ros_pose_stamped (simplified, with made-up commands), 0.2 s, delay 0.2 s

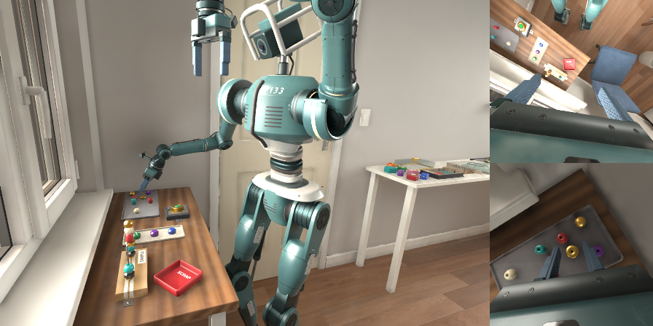R 321 -586 820, 41 -31 -86, -62 -79 -1, 42. L 351 36 1335, 0 0 -100, 0 100 0, 110. Base. Camera 751 637 1287, -64 -72 -26, -75 65 4
right_pose: {position: {x: 0.3211, y: -0.5858, z: 0.8200}, orientation: {x: 0.910, y: -0.317, z: 0.254, w: 0.083}}
right_gripper: {position: 0.0416}
left_pose: {position: {x: 0.3506, y: 0.0365, z: 1.3352}, orientation: {x: 0.001, y: -1.000, z: 0.001, w: 0.000}}
left_gripper: {position: 0.1100}
base: {forward: 0.0000, left: 0.0000, turn_left: 0.000}

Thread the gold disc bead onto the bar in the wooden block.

right_pose: {position: {x: 0.3226, y: -0.5823, z: 0.8029}, orientation: {x: 0.899, y: -0.346, z: 0.251, w: 0.091}}
